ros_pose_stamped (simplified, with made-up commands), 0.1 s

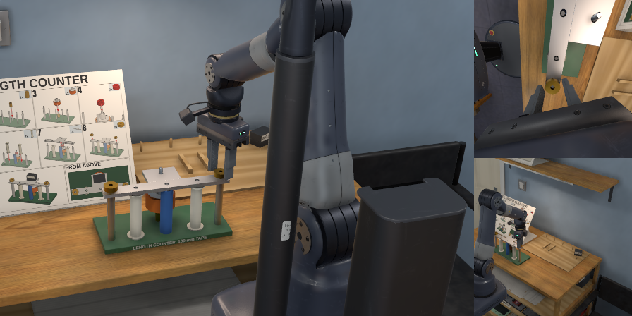R 429 64 1010, 0 0 -100, 91 41 0, 38. Base. Camera -951 588 1805, 82 -33 -46, -35 -94 6
pose: {position: {x: 0.4294, y: 0.0643, z: 1.0099}, orientation: {x: 0.541, y: 0.841, z: -0.002, w: 0.000}}
gripper: {position: 0.0381}
base: {forward: 0.0000, left: 0.0000, turn_left: 0.000}

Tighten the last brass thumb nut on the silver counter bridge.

pose: {position: {x: 0.4287, y: 0.0640, z: 1.0095}, orientation: {x: 0.343, y: 0.940, z: -0.002, w: 0.001}}
base: {forward: 0.0000, left: 0.0001, turn_left: 0.000}
